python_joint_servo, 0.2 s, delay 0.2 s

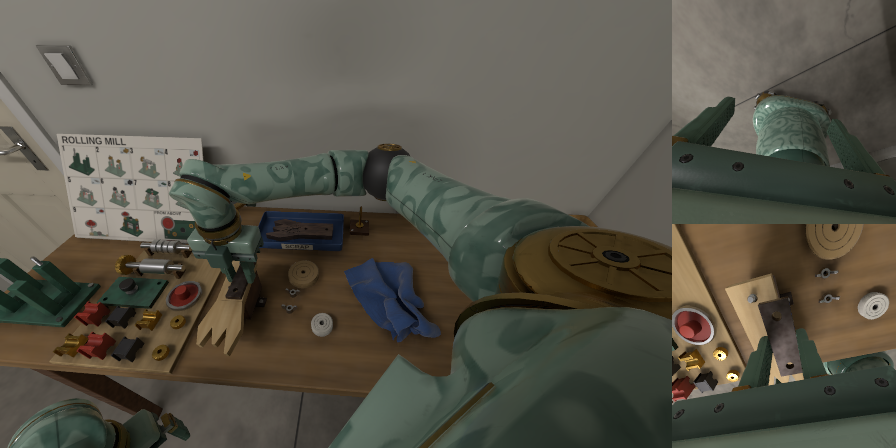R joints 83 35 -80 100 -139 115 -104, 484 -152 952, -1 0 -100, -77 -63 1, 29. L joints 13 -5 -16 105 56 -147 75, 391 128 779, 0 0 -100, 0 -100 0, 110. Torso joints 331. Base. Head -46 42. Camera 127 -60 1374, 52 -53 -67, -72 -70 0
right.servo_j([1.449, 0.608, -1.399, 1.737, -2.422, 2.003, -1.816])
right.gripper.move(0.029)
left.servo_j([0.225, -0.096, -0.286, 1.840, 0.973, -2.574, 1.311])
left.gripper.move(0.110)
torso.move(0.331)
base.move(0.000, 0.000, 0.000)
head.move(-0.801, 0.731)

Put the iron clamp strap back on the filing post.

right.servo_j([1.479, 0.554, -1.412, 1.597, -2.406, 1.979, -1.885])
right.gripper.move(0.019)
left.servo_j([0.225, -0.096, -0.285, 1.840, 0.974, -2.573, 1.310])
